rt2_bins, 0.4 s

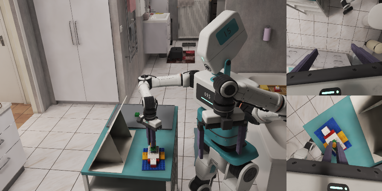R 440 -99 117, -1 -1 -100, 29 -96 1, 14. L 420 421 400, 0 0 -100, -94 34 0, 128. Base. Camera 971 1015 1016, -37 -82 -44, -90 43 -6

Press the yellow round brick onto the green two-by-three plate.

0 129 129 123 129 128 129 255 128 128 128 128 128 128 0 128 128 128
